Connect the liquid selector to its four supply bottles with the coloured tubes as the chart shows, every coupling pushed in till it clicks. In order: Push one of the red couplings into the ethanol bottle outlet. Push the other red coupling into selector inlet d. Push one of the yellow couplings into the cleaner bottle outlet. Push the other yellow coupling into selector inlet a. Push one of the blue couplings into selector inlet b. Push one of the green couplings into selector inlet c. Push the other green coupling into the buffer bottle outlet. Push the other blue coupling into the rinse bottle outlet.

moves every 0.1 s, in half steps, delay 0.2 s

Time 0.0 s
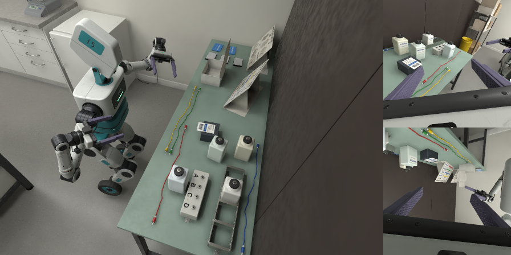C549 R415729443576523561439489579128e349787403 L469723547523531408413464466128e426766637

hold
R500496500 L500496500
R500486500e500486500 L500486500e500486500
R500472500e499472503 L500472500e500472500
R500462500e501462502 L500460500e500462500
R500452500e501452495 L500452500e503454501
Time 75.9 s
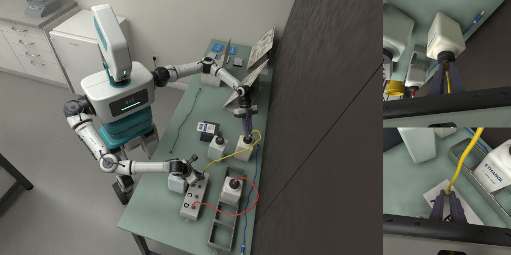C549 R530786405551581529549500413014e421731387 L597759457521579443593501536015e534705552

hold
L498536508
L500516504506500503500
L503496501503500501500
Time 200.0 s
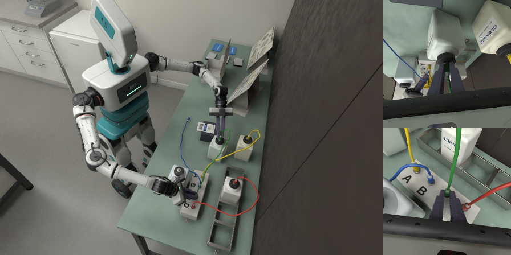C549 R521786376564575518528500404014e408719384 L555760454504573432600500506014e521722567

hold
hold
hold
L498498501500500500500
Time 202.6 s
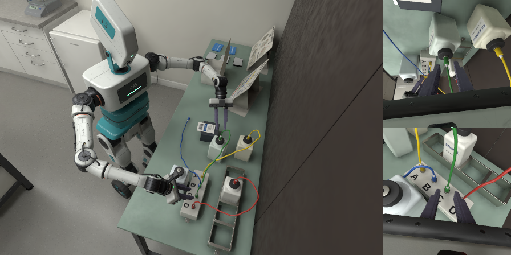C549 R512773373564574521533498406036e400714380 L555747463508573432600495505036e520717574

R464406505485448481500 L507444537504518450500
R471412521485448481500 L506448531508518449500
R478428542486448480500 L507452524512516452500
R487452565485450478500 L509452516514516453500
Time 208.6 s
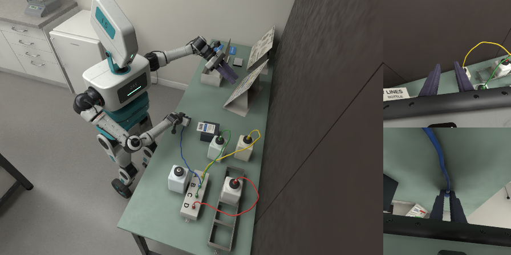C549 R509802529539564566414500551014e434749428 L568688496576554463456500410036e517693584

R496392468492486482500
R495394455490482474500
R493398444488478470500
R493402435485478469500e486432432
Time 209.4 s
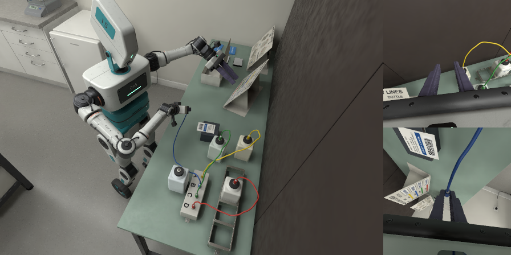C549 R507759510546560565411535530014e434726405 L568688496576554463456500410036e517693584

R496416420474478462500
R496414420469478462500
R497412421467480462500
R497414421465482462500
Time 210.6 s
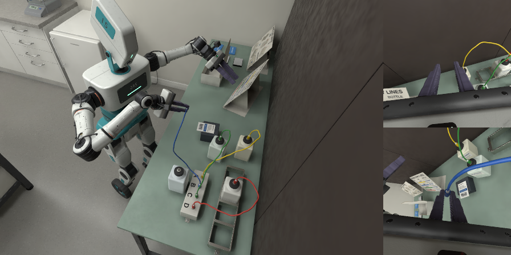C549 R504705455569558543467578447014e405693381 L568688496576554463456500410036e517692584

R483482381452496493500
R482508384452496497500
R483536390454496501500
R488568406459498505500
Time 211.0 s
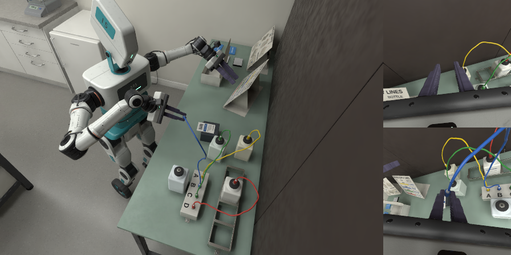C549 R501697430574563524477556421014e394688379 L568688496576554463456500410036e517692584

R490592425463498507500
R492606442466498508500
R493612456468498509500
R496612468474496510500e494526497
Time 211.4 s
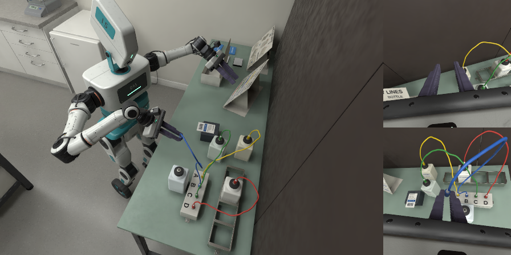C549 R498710409572570505479528407014e387692377 L568688496576554463456500410036e517692584

R496610477476496511500e502522499
R497598486482498508500
R499580494488500507500
R499542498
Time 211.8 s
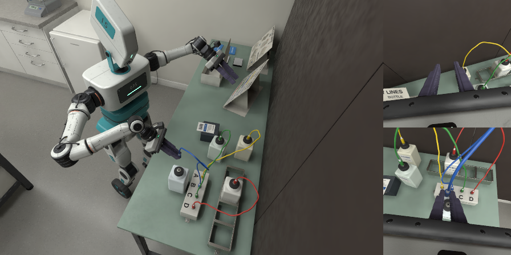C549 R497735401567574491480506402014e385698376 L568688496576554463456500410036e517692584

R499514498498500501500
hold
hold
hold
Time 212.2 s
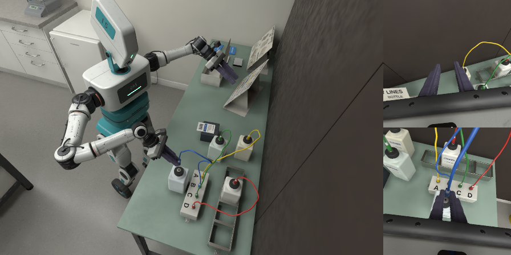C549 R497746400564575487480500402014e386702376 L568688496576554463456500410036e517692584

hold
hold
hold
hold
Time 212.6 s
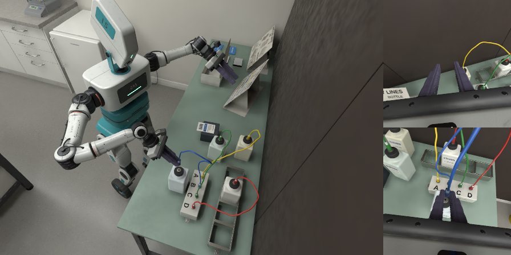C549 R497746400564575487480500402014e386702376 L568688496576554463456500410036e517692584

hold
hold
R500516500
R498534501
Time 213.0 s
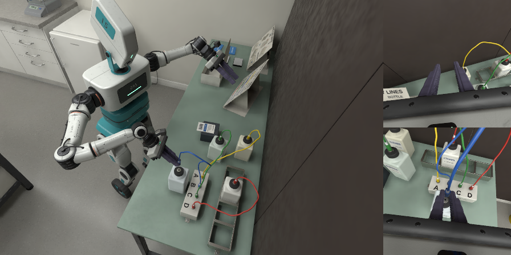C549 R497746400564575487480500402014e386702376 L568688496576554463456500410036e517692584

R498542501
R498540501
R498524501
R500508500502500499500
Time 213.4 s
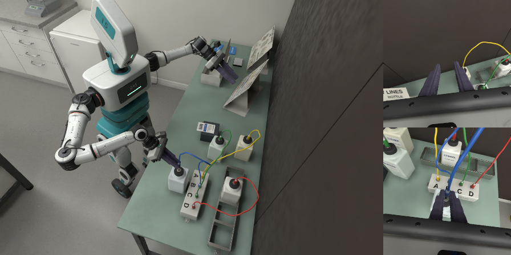C549 R497752400564575487480500402014e386705376 L568688496576554463456500410036e517692584

hold
hold
hold
hold
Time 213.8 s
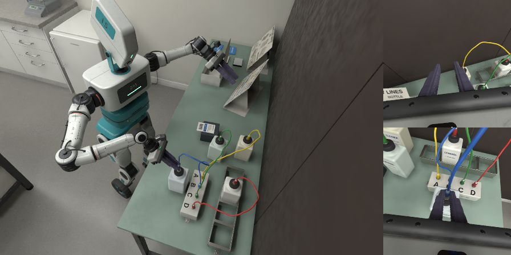C549 R497755400565575488480501402014e385706376 L568688496576554463456500410036e517692584

hold
hold
hold
R498506501
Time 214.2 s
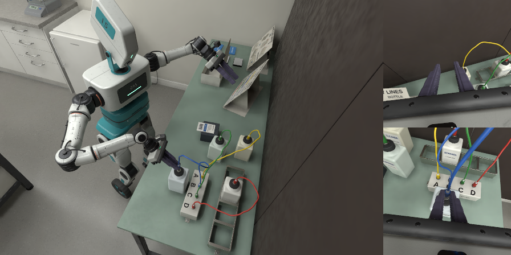C549 R497755400565575488480501402014e385706376 L568688496576554463456500410036e517692584

R498512501
R502512499
R506510499
R504510500
R500510500
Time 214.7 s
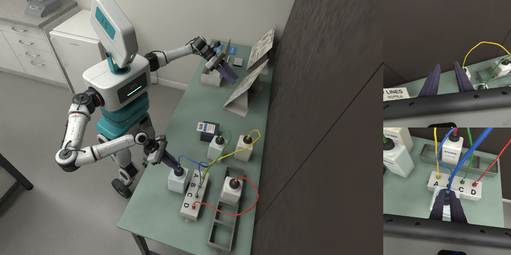C549 R497757400565575488480501402014e385707376 L568688496576554463456500410036e517692584

R497516499499500503500
R497520499500500504500
R497518499
R497514499502500503500
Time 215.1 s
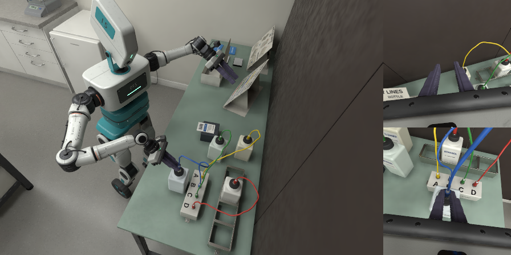C549 R497758400565575487480500402014e386708376 L568688496576554463456500410036e517692584

hold
hold
R496526500501500506500
R491538500
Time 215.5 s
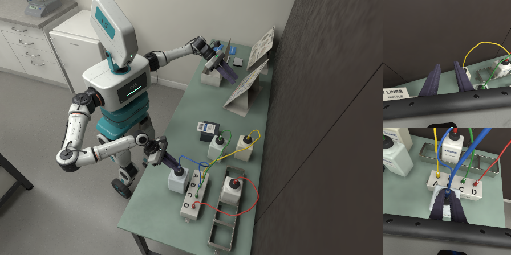C549 R497758400565575488481501402014e386708376 L568688496576554463456500410036e517692584

R489546501502502508500
R489544501503502510500
R488544500
hold
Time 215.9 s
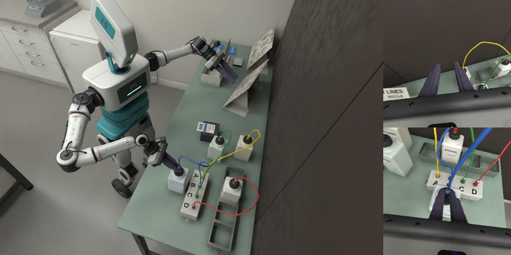C549 R497760400566574487480500402014e385709376 L568688496576554463456500410036e517692584

hold
R489540501
R494522501502500508500
R498504504502500503500
R498500504
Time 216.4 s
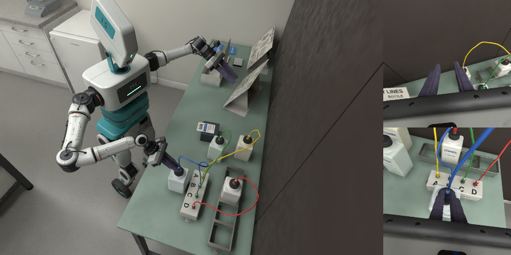C549 R497760400566574487480500402014e385709376 L568688496576554463456500410036e517692584

R498500504501498502500
hold
R499500503
hold
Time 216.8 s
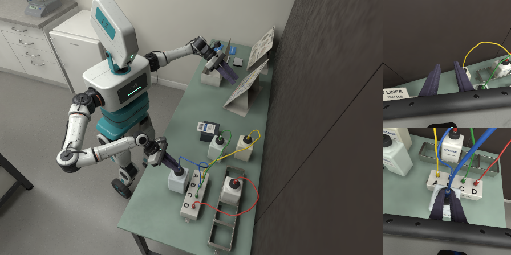C549 R497760400565575487481500402014e385709376 L568688496576554463456500410036e517693584

hold
R499500503500500500521
hold
hold
hold
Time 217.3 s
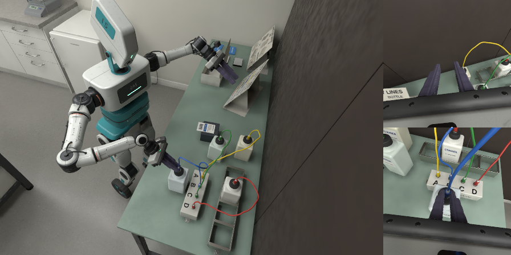C549 R497760400565575487481500402014e385709376 L568688496576554463456500410036e517692584

hold
hold
hold
hold
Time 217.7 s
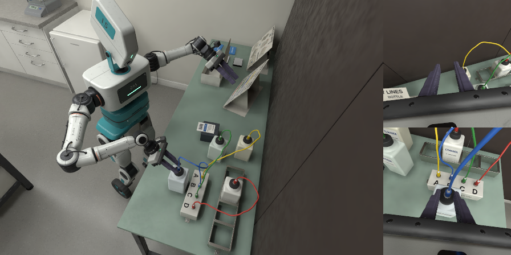C549 R497760401565575488481500402035e385709376 L568688496576554463456500410036e517692584

R496496500
R474470503
R453442506
R439424507497500495500
R438416501495498487500
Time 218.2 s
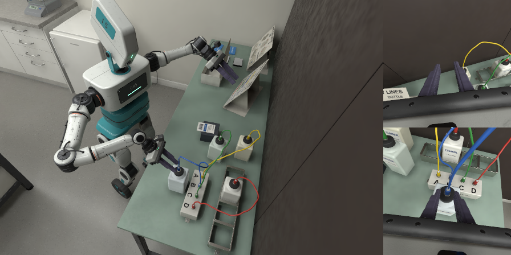C549 R493755401565575487481500402035e383708376 L568688496576554463456500410036e517692584

R442412487494496481500
R446412471492496477500
R443424457496500484500
R441436449502502492500
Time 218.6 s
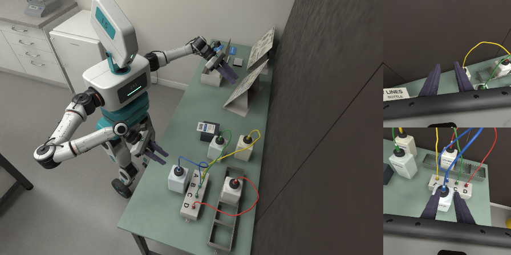C549 R480737399574566486482498402035e366702376 L568688496576554463456500410036e517692584

R453444451
R470450460503502498500
R485472478
hold
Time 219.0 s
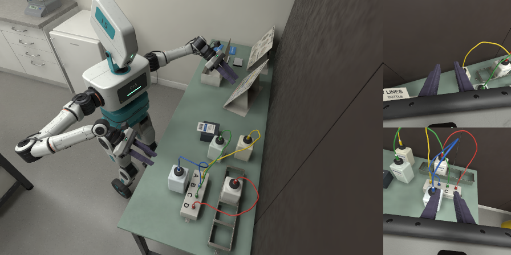C549 R469723389578561485481500402035e347700381 L568688496576554463456500410036e517692584

hold
hold
R500500500
R504504495501500502494
R517520474
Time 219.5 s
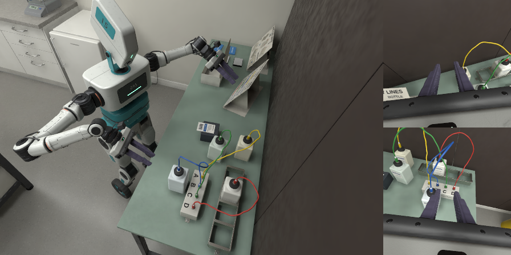C549 R468720387578561485481501402035e345700382 L568688496576554463456500410036e517692584

R532540452500500500500
R540558436496502498500e519508494
R541570426495506496500e519510494
R543566418495508496500e528512489
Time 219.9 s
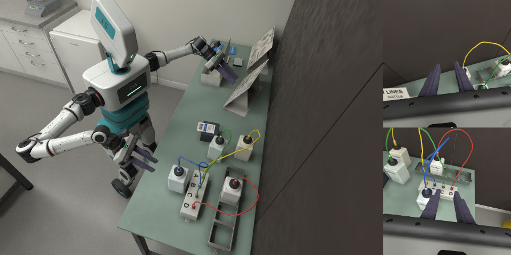C549 R473726380577562485481501402030e347701381 L568688496576554463456500410036e517692584

R549560412495508499500e544512484
R559558418498508504500
R565562433501508511500
R570574469505508518500
